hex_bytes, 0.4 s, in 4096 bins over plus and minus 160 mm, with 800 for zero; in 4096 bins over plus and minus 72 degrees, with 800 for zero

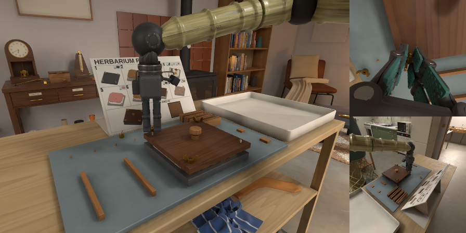R -64 223 545, 1 100 0, 13 0 -99, 12. Base. Camera 1140, 0 34 94, 100 -1 0

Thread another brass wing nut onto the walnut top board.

7F3803849800800800FF8800800800
